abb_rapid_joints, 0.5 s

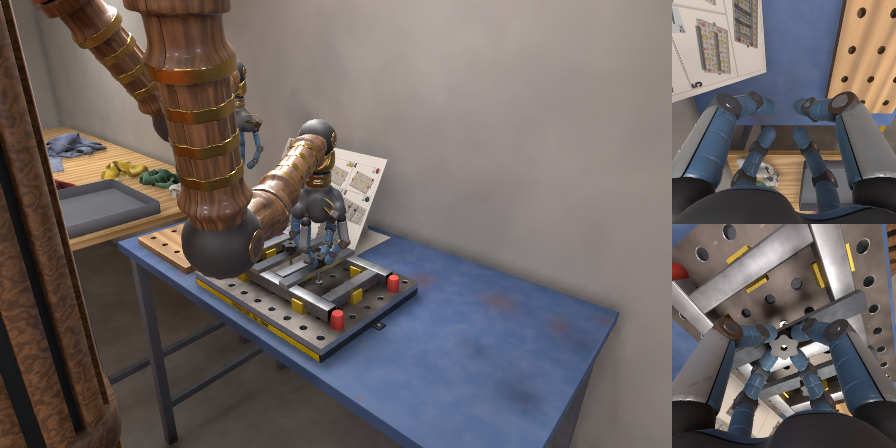R joints -58 7 32 98 -4 -103 -81, 520 1 961, 1 0 -100, -28 96 0, 32, tips 0 -26 178, 26 0 178, 0 25 178, -25 0 178. L joints 1 32 37 80 -19 -105 7, 681 512 1057, 0 0 -100, -71 -71 0, 42, tips 0 31 179, 31 0 179, 0 -30 179, -31 0 179. Torso joints 653. Base. Camera -163 -664 1454, 69 61 -39, 67 -74 1
T_ROB_R: MoveAbsJ [-58.5,6.5,32.3,97.9,-3.9,-103.0,-80.7], vmax, fine, tool0;
T_ROB_R: g_MoveTo 31.9;
T_ROB_R: Set_thumb [0.0,-26.1,178.1];
T_ROB_R: Set_index [26.2,0.1,177.9];
T_ROB_R: Set_middle [0.0,25.4,178.1];
T_ROB_R: Set_ring [-25.3,-0.1,178.4];
T_ROB_L: MoveAbsJ [0.6,32.3,37.0,79.5,-19.1,-105.2,6.7], vmax, fine, tool0;
T_ROB_L: g_MoveTo 41.6;
T_ROB_L: Set_thumb [0.0,30.9,179.1];
T_ROB_L: Set_index [30.9,0.1,179.0];
T_ROB_L: Set_middle [-0.3,-30.3,179.2];
T_ROB_L: Set_ring [-31.0,-0.2,178.7];
Set_torso [653.4];
Set_base [0.0,0.0,0.0];

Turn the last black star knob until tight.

T_ROB_R: MoveAbsJ [-63.2,7.1,37.8,97.9,-4.7,-103.3,-27.2], vmax, fine, tool0;
T_ROB_R: g_MoveTo 17.2;
T_ROB_R: Set_thumb [0.0,-12.8,171.7];
T_ROB_R: Set_index [7.9,0.0,168.8];
T_ROB_R: Set_middle [0.1,6.5,168.1];
T_ROB_R: Set_ring [-6.1,-0.5,168.2];
T_ROB_L: MoveAbsJ [0.6,32.2,37.1,79.6,-19.1,-105.3,6.6], vmax, fine, tool0;
T_ROB_L: g_MoveTo 42.1;
T_ROB_L: Set_thumb [0.0,31.0,179.1];
T_ROB_L: Set_index [31.0,0.1,179.0];
T_ROB_L: Set_middle [-0.3,-30.4,179.2];
T_ROB_L: Set_ring [-31.1,-0.2,178.7];
